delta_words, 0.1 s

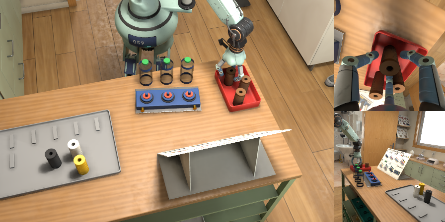R 291 1205 1026, 0 100 -1, 100 0 8, 56, tips 0 -36 147, 31 18 147, -31 18 146. Base. Camera 1276, 1 83 56, 100 -1 0

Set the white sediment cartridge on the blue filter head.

R up 21 open 1t500499500i501500500m499501500
